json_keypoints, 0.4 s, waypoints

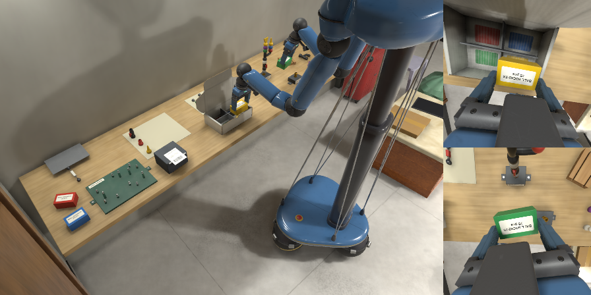R 485 -266 1075, 26 0 -97, 0 -100 0, 85. L 528 150 985, 12 -3 -99, -21 -98 0, 85. Base. Camera -269 1313 2049, 45 -55 -70, -80 -60 -4
{"right": {"points": [453.6, -265.5, 1190.5, 484.7, -213.5, 1074.5, 484.8, -318.2, 1074.8]}, "left": {"points": [513.8, 153.0, 1104.4, 517.2, 98.4, 985.5, 538.7, 200.9, 985.2]}, "base": [0.0, 0.0, 0.000]}

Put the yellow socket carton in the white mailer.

{"right": {"points": [453.3, -265.5, 1190.8, 484.4, -214.3, 1074.8, 484.5, -317.3, 1075.1]}, "left": {"points": [515.3, 152.3, 1067.4, 518.9, 98.6, 948.5, 539.9, 199.2, 948.1]}, "base": [-0.1, 0.0, 0.000]}
